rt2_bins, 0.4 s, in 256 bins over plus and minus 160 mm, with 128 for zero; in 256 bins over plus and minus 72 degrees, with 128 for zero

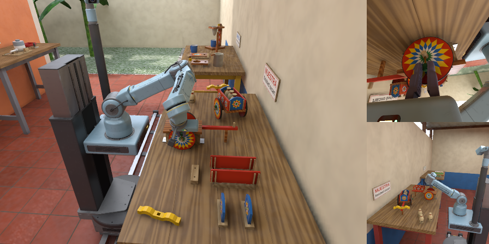R 433 -252 98, 1 45 -90, -100 0 -1, 11. Base. Camera 523 -1085 637, -8 86 -50, 100 8 -1

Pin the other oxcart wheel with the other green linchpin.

0 128 128 119 128 128 128 254 128 128 128
